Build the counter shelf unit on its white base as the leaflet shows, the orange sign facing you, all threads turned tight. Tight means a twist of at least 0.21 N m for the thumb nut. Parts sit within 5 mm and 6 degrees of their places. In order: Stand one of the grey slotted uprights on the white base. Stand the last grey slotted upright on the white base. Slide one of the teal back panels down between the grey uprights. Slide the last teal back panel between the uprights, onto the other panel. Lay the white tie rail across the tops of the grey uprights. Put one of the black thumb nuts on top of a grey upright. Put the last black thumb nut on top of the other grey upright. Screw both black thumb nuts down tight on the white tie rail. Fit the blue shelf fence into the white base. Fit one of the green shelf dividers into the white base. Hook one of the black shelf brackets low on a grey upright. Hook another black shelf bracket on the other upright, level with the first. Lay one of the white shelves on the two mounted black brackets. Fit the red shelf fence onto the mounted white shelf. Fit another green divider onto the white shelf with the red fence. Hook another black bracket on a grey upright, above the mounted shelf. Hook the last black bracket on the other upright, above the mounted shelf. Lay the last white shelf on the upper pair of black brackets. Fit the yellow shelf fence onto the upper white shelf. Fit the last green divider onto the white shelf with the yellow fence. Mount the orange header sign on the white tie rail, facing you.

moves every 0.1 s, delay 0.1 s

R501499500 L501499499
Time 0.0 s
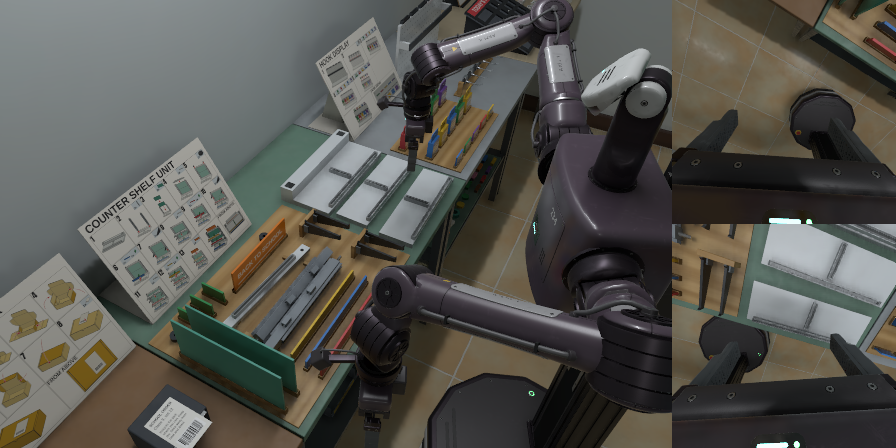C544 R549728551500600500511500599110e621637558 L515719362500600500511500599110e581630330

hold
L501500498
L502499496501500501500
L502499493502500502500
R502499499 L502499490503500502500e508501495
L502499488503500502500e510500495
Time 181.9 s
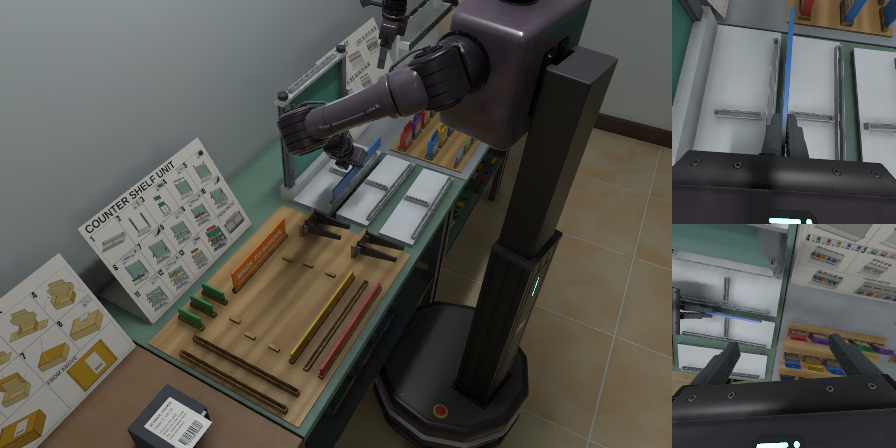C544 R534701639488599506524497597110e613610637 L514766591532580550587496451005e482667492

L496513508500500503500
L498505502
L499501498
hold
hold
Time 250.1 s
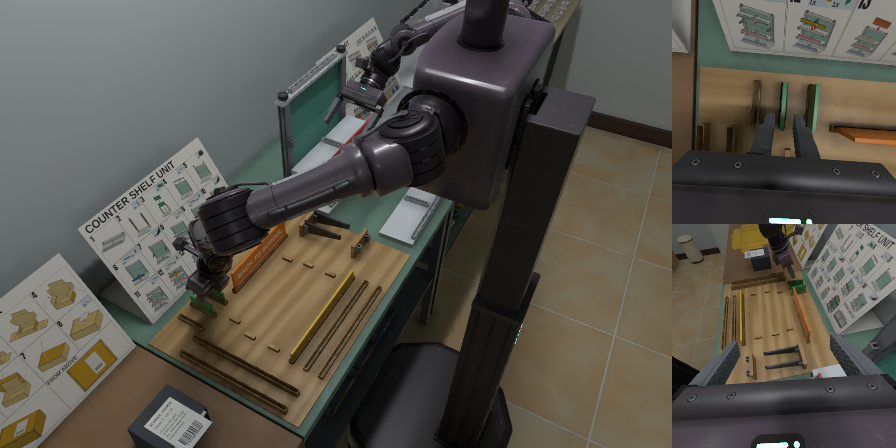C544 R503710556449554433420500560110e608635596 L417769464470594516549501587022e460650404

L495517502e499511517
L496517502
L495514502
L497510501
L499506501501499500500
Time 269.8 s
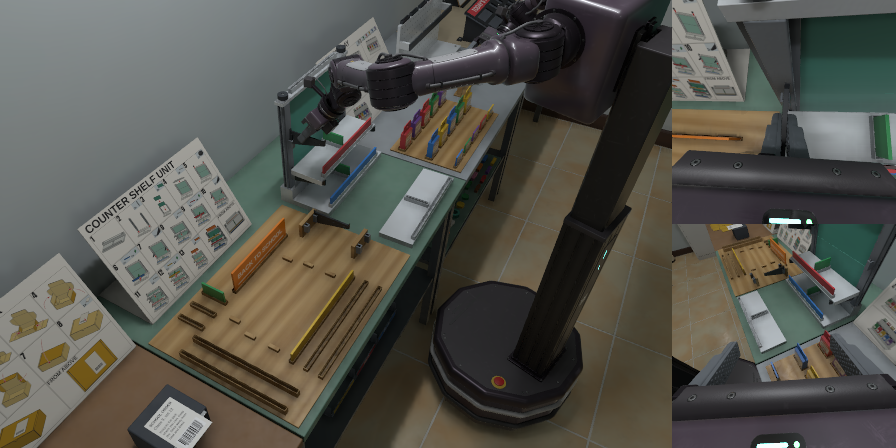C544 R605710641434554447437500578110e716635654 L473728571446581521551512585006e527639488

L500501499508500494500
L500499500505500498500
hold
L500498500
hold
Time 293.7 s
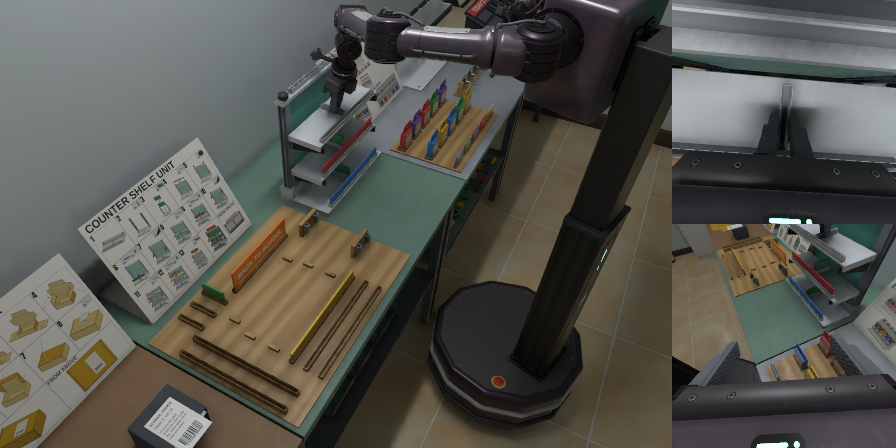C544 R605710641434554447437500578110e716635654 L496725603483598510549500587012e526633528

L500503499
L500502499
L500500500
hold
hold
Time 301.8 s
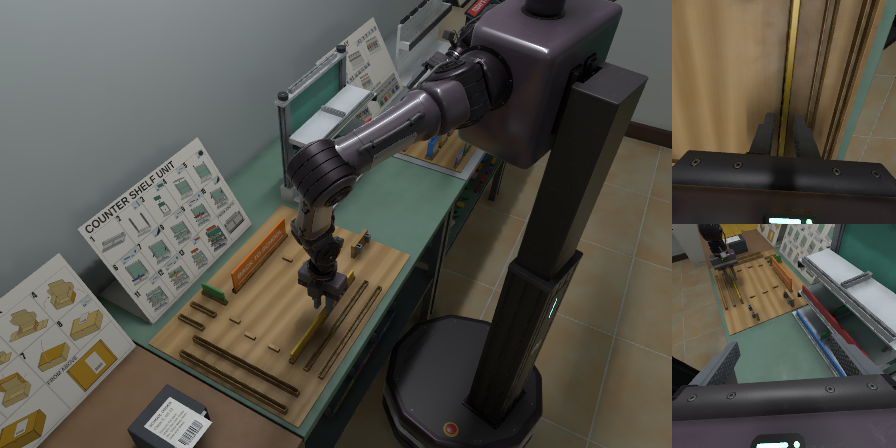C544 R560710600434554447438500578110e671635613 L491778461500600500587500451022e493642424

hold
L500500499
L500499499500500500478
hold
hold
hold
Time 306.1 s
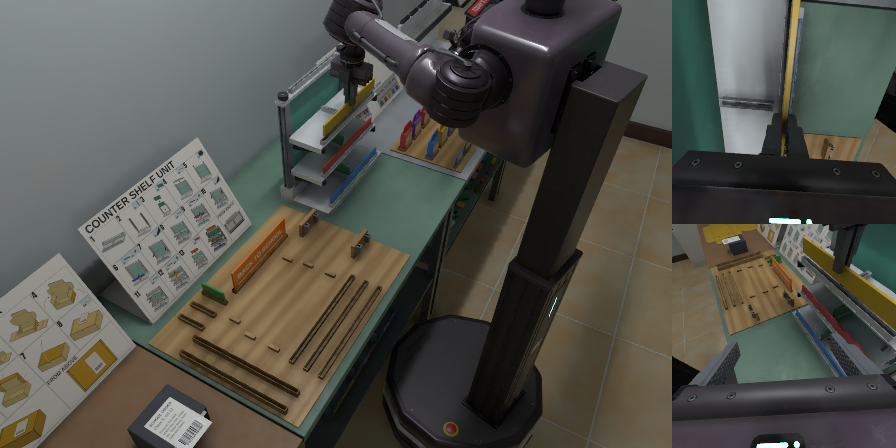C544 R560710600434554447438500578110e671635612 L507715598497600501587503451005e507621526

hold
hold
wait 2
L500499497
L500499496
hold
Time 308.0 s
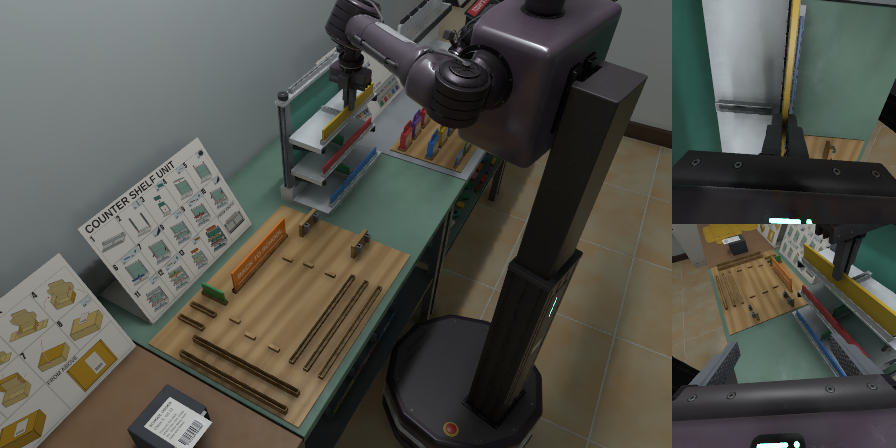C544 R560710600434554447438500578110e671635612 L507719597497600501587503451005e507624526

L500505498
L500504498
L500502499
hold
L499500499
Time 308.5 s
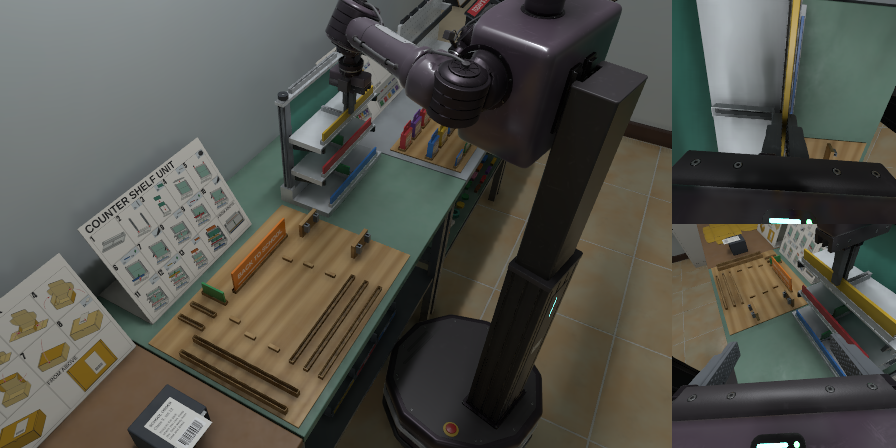C544 R560710600434554447438500578110e671635612 L507722598498600501587503451005e507625526

hold
L499500499500500500500
hold
L500499498
hold
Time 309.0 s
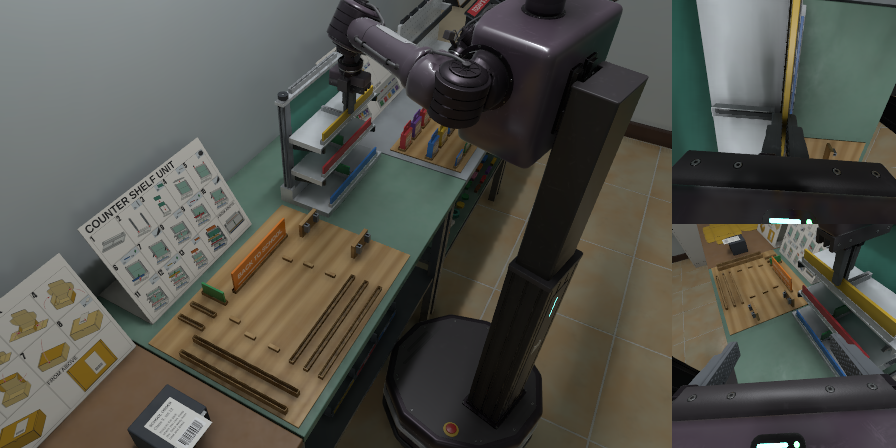C544 R560710600434554447438500578110e671635612 L507722598498600501587502451005e508626527

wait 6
L500499498500500500517
hold
hold
hold
hold
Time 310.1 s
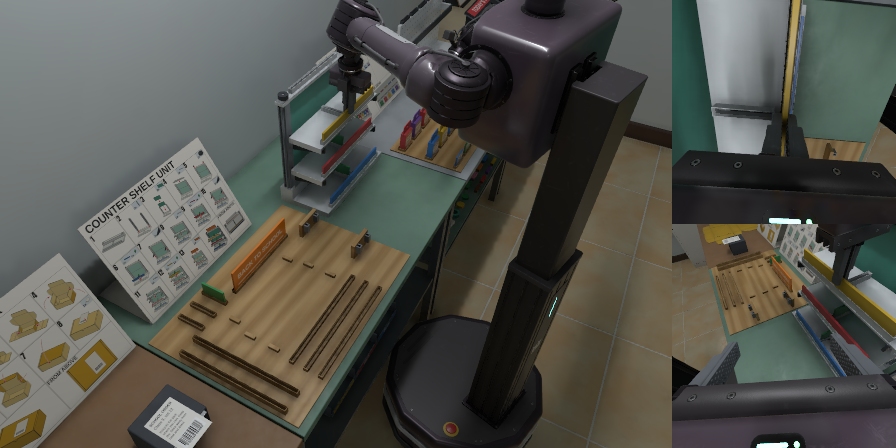C544 R560710600434554447438500578110e671635612 L507722598498600501587502451005e507625527

hold
hold
L501496498
L500491498
L500483497
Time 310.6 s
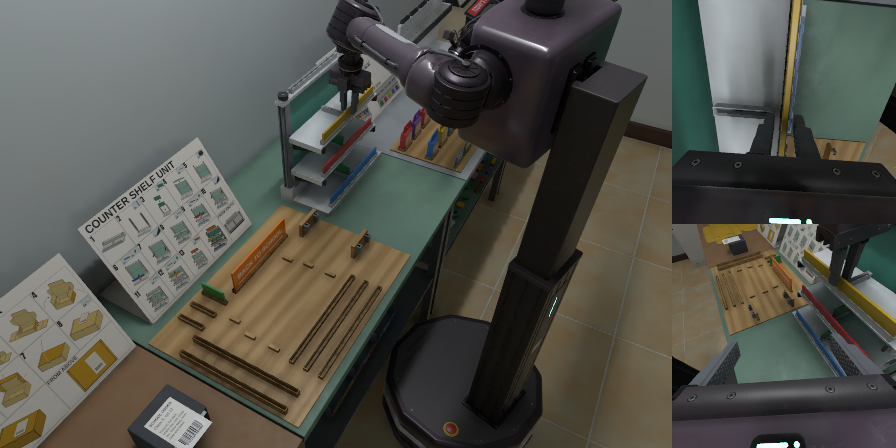C544 R560710600434554447438500578110e671635612 L507720598498600501587502451022e507624526

L500477497
L496476491500498501500
L490479484500496502500
L482484473500494502500
L473488463501491503500
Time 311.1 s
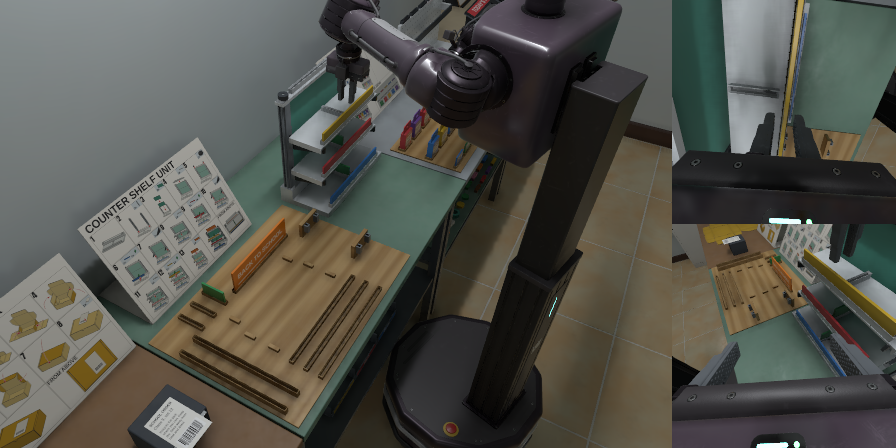C544 R560710600434554447438500578110e671635612 L502709592495600501590505456022e501617519

L466493455501488504500e471490463
L462498450501487504500e473493460
L460502450502486505500e475498458
L460506451502486505500e478502457
L460508451503485504500e481504457
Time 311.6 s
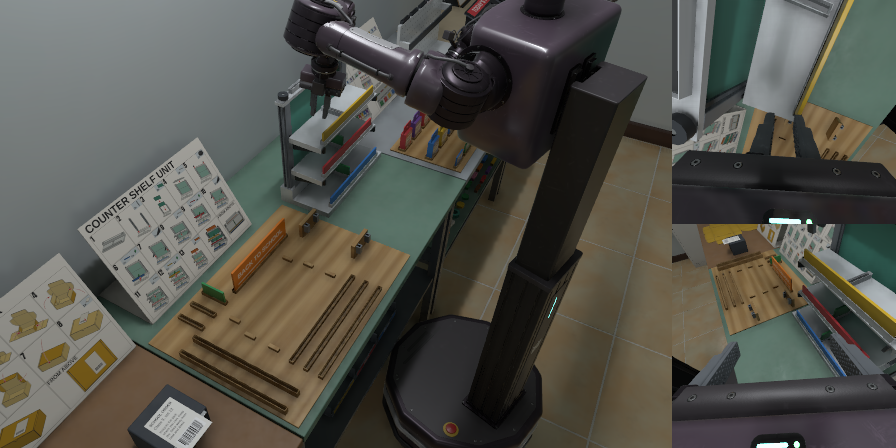C544 R560710600434554447438500578110e671635612 L484708569487599502597513477022e488614500

L460510451503485504500e484506456
L460512452503485504500e488507457
L461514453504485503500e491510457
L460515453504485503500e494510458
L460517453504485504500e497511460
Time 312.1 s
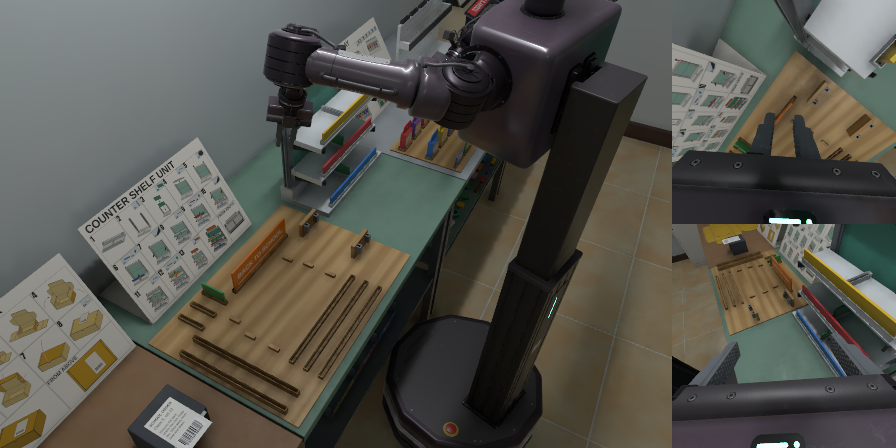C544 R560710600434554447438500578110e671635612 L460716540479598504597521510022e480618469

L461519454505484504500
L462520455506483503500e501521461
L462521455506483502500
L463523455507484502500
L464524456507483502500
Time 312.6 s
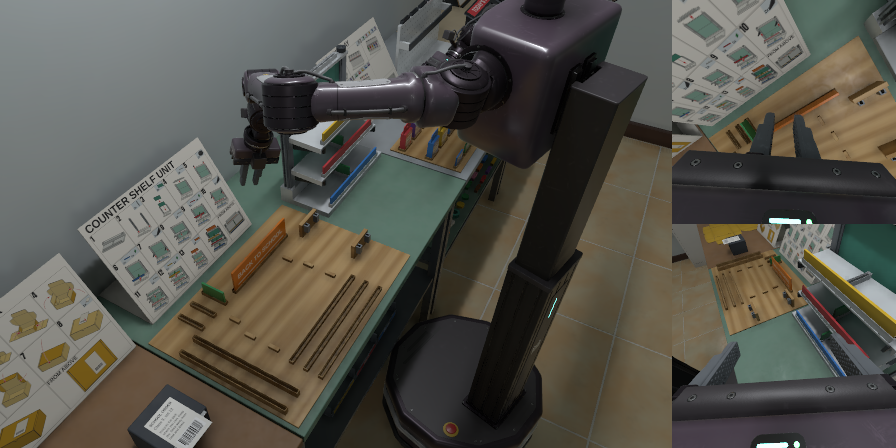C544 R560710600434554447438500578110e671635612 L438728515472596507588522542022e481628448

L466525457508482502500
L468527459509482501500
L470530458509482500500e504510489
L473533459509482500500
L478536461510481499500
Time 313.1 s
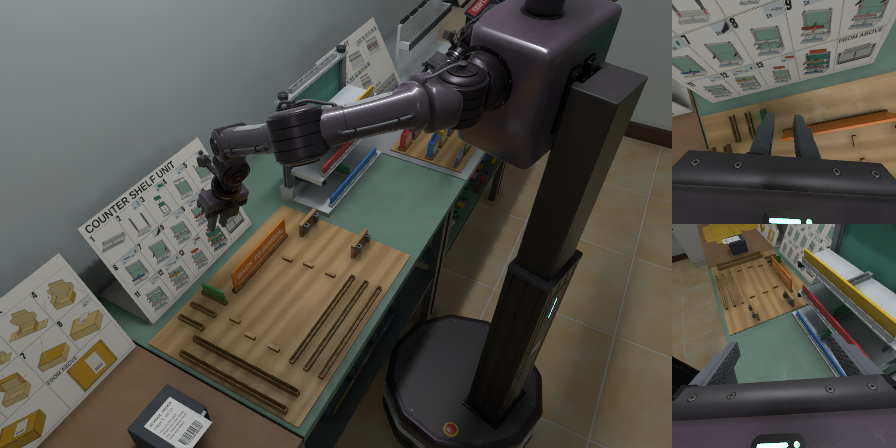C544 R560710600434554447438500578110e671635612 L420744492468594511568514572022e484635439

L487538463509483498500
L497538468508486497500
L507535475506490497500
L514532481504495498500
L514523488502498499500
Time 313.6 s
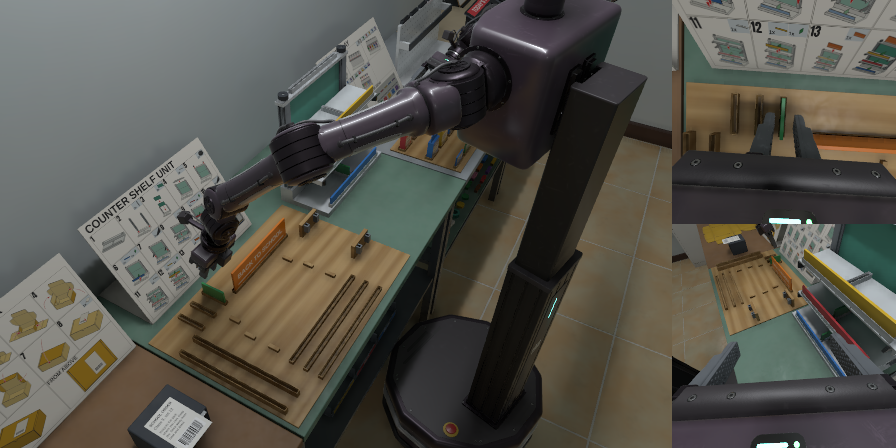C544 R560710599434554447438500578110e671635612 L419763476470594516550501587022e485642438

L511514493
L507506498
L504502499
hold
hold
hold
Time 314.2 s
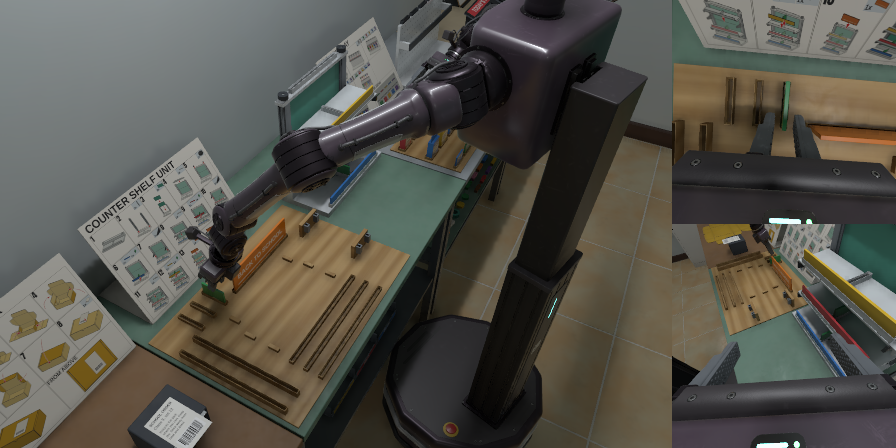C544 R560710600434554447438500578110e671635612 L422769473470594517549500587022e486646438

hold
hold
L502498502
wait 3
L500504501
L498509502e496506514
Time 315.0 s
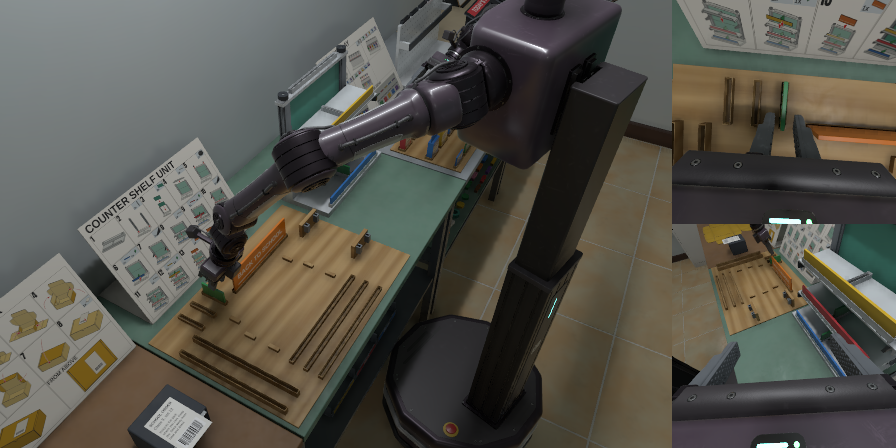C544 R560710600434554447438500578110e671635612 L423769474470594517549500587022e486645438

L497513503
L495516504
L496517503
L497514502
L498509501
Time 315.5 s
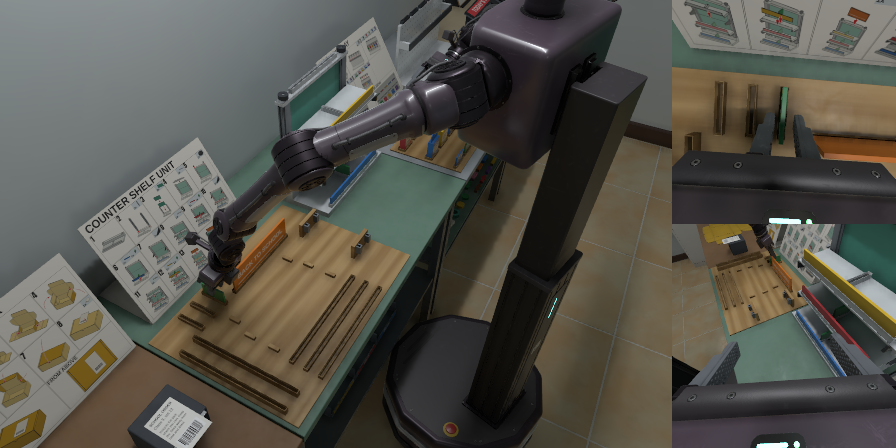C544 R560710600434554447438500578110e671635612 L420778476470594517549500587022e485653447

L499505501
L500502500
hold
hold
L501499500500500500478
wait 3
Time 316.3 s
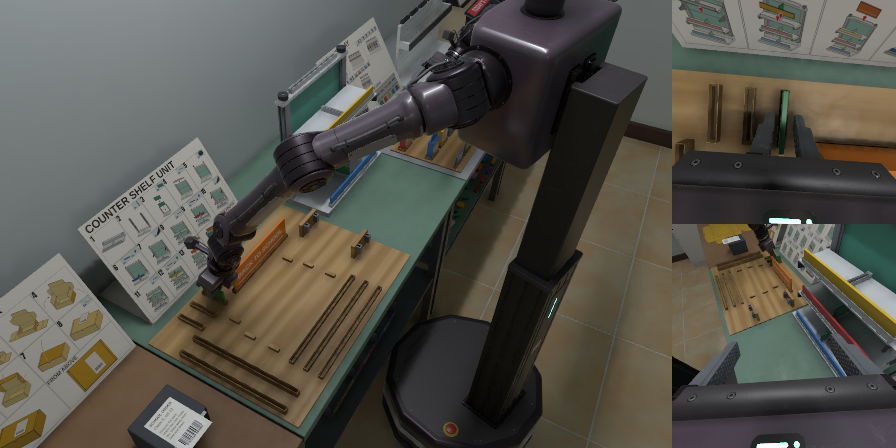C544 R560710600434554447438500578110e671635612 L419780476470594517549500587022e485655448

hold
hold
hold
hold
hold
hold
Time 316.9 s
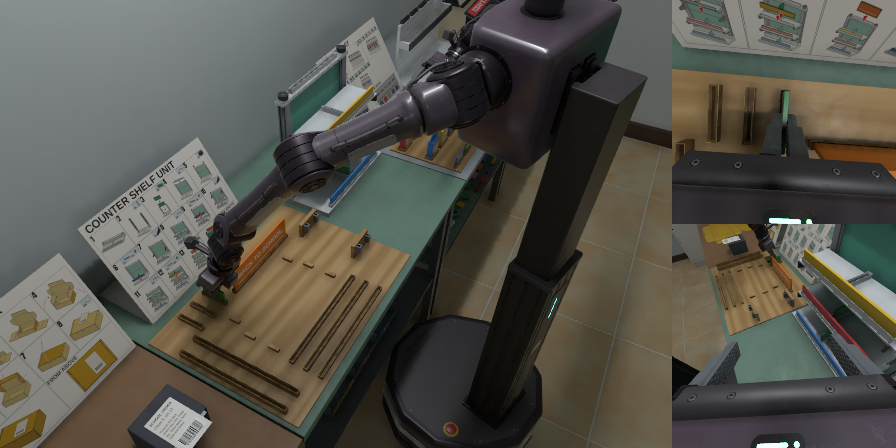C544 R560710600434554447438500578110e671635612 L419780476470594516549500587005e485655448

L501493500
L501485500
L501476500
L503468501501501500500
L505457505501503500500
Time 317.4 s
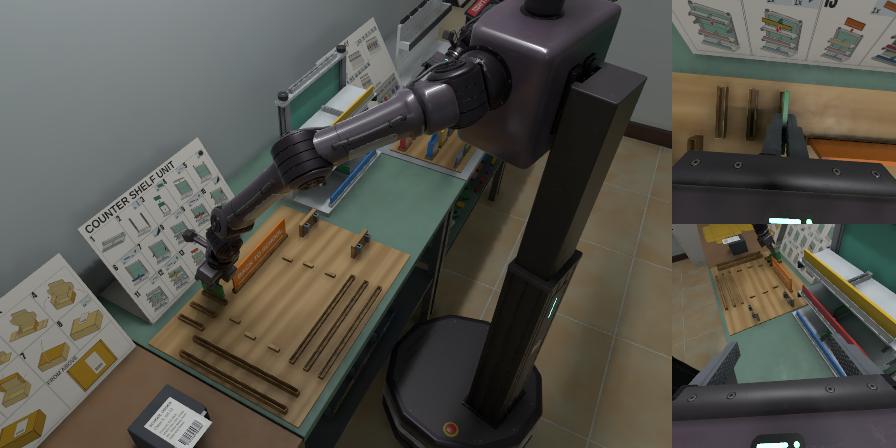C544 R560710600434554447438500578110e671635612 L419773476470594517549500587005e485650445

L508450512501506500500e504469477
L514448522501510500500
L520451531501513500500
L526456539501515500500
L530461545501515500500
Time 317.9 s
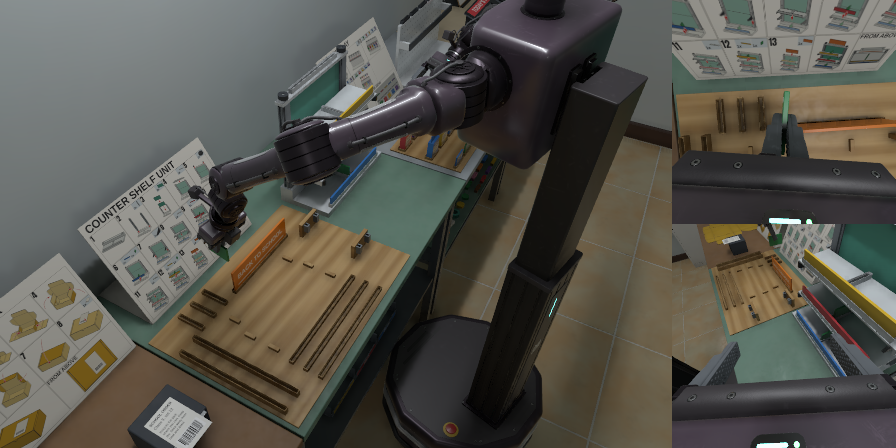C544 R560710599434554447438500578110e671635612 L426747488473593524563499578005e488636431

L533465548501514500500
L534468549501513499500
L535471549501511500500e492493513
L536472549501509500500e489492518
L537473549501508500500e489492523
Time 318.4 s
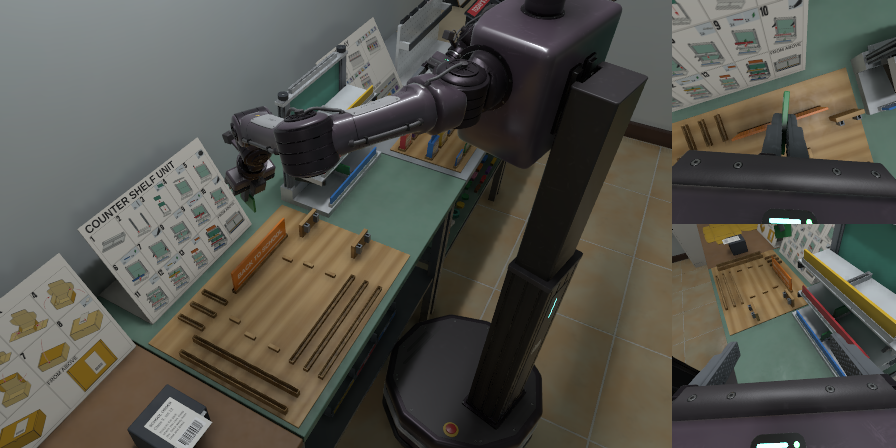C544 R560710600434554447438500578110e671635612 L446727517480593532581498559005e487631433

L537475549501507500500e489492526
L537475549501505500500e487492533
L537475549e487490540
L537477550
L536477550
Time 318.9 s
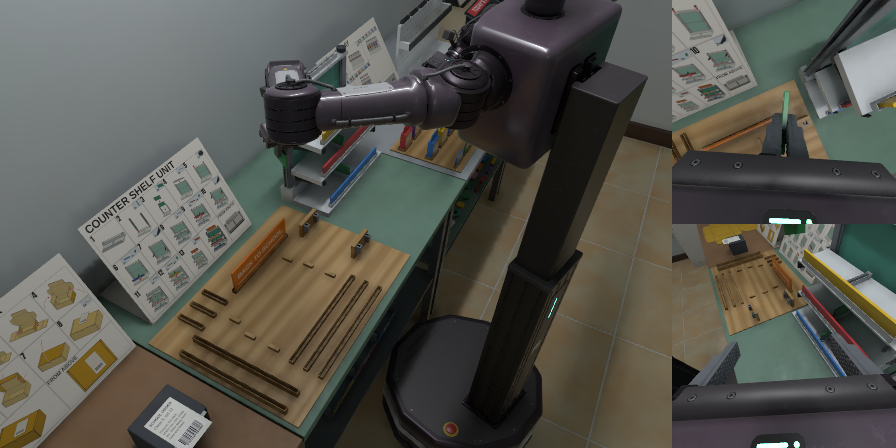C544 R560710600434554447438500578110e671635612 L465714545482592534585497553005e480626451

L537479550500498500500
L537480550500495500500e499488561
L535482551500493500500e504489564
L534483551500490500500e511491568
L533489551499486500500e519494572
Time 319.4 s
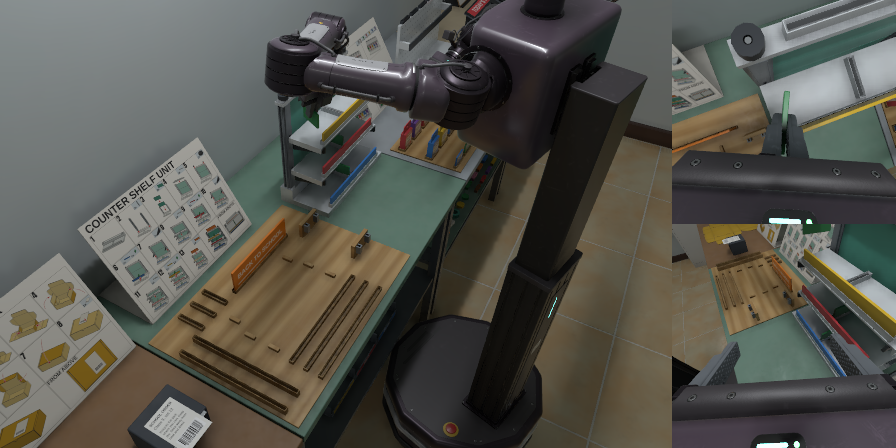C544 R560710600434554447438500578110e671635612 L485704574479593531579497562005e481621483

L530495551499483500500e527499573
L524503547499482500500
L517512540499482501500
L510520532499484501500
L504523524500488500500
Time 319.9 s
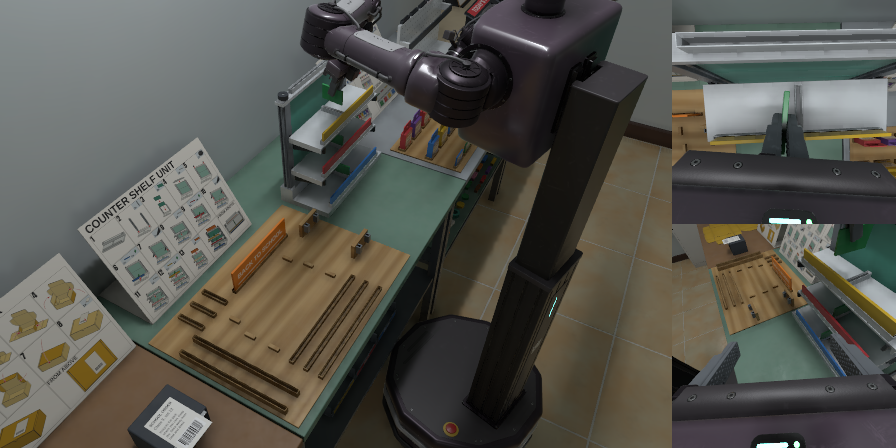C544 R560710600434554447438501578110e671635612 L496708599470593519554500584005e497624517

L500520515501493500500
L498513507
L498505502
hold
hold
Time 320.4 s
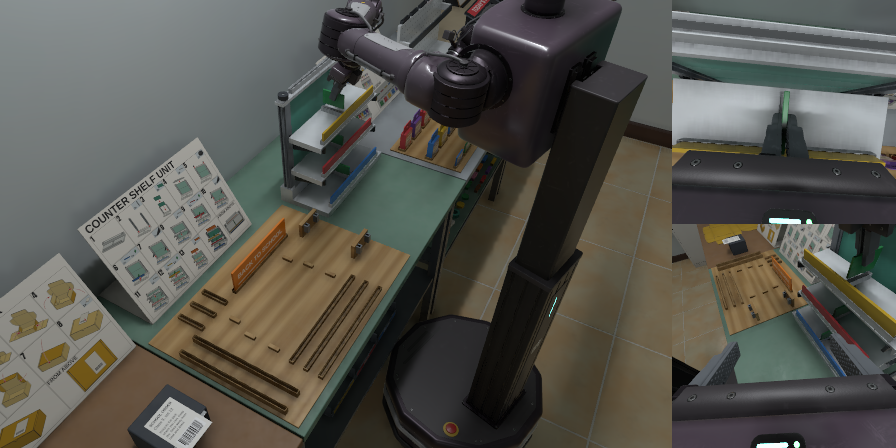C544 R560710600434554447438500578110e671635612 L495714605468593518549500587005e502629522

L501500498
hold
hold
hold
L499500497
hold
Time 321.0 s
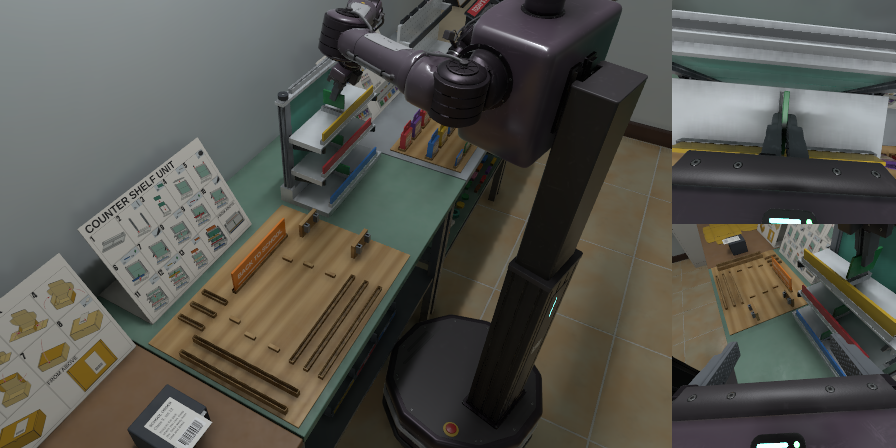C544 R560710600434554447438500578110e671635612 L496714605468593518549500587005e502629522

hold
hold
L500500498
L500501498
L500503498
L500504498
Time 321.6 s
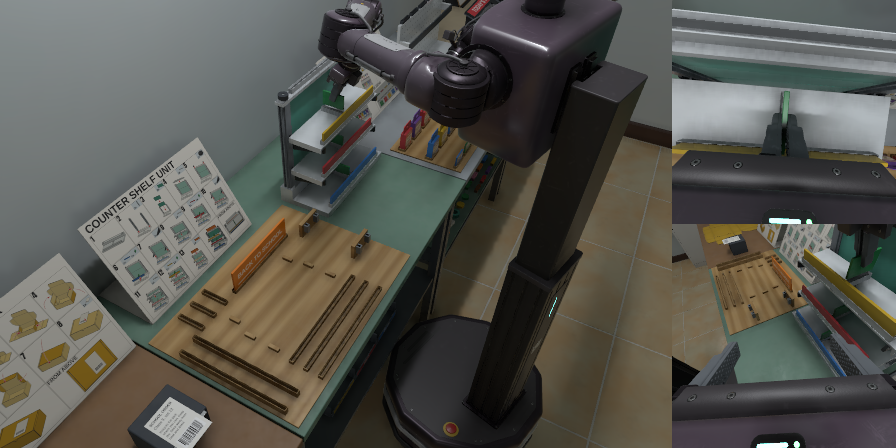C544 R560710600434554447438500578110e671635612 L495715604468593518549500587005e502630522

L500505498
L500505498
L500505498
L500504498
L500504497
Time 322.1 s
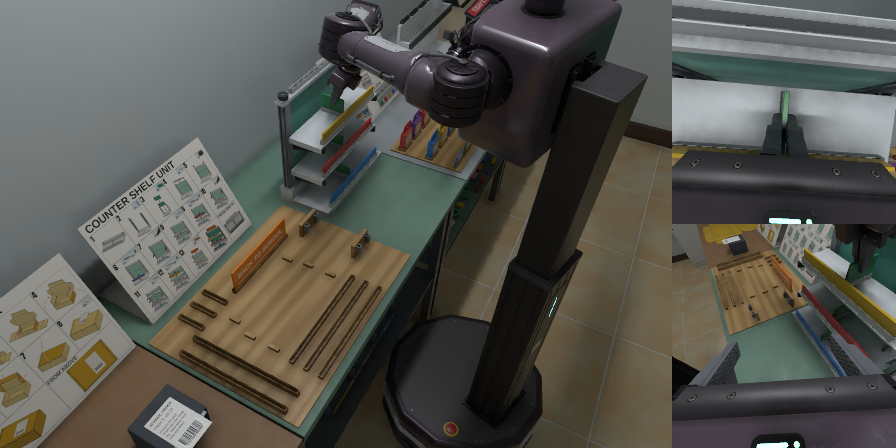C544 R560710600434554447438500578110e671635612 L495718604468593518549500587005e502631523

L500505497
L500505498
L500504499
L499501499500500500500
hold
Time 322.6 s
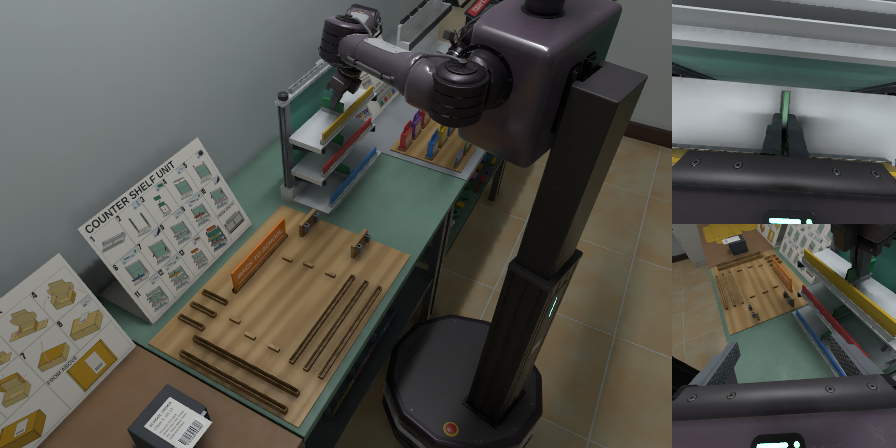C544 R560710600434554447438500578110e671635612 L495721604468593518549500587005e503633523

hold
L499501499500500500517
hold
hold
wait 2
L500499498
